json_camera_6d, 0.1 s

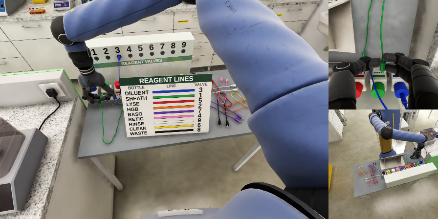R -326 -49 804, 0 63 77, -100 7 -6, 5, tips 0 -16 158, 15 8 160, -15 15 160. Base. Camera 1508, 0 -64 -77
{"arm": {"position": [-0.326, -0.049, 0.804], "rotation": [0.098, 0.770, -0.631, -0.995, 0.073, -0.064], "gripper": 0.005, "thumb": [0.000, -0.016, 0.158], "index": [0.015, 0.008, 0.160], "middle": [-0.015, 0.015, 0.160]}, "base": [0.000, 0.000, 0.000]}

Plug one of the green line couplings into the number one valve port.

{"arm": {"position": [-0.322, -0.082, 0.765], "rotation": [0.098, 0.768, -0.633, -0.995, 0.075, -0.063], "gripper": 0.000, "thumb": [0.000, -0.005, 0.152], "index": [0.015, -0.002, 0.154], "middle": [-0.015, 0.005, 0.155]}, "base": [0.000, 0.000, 0.000]}
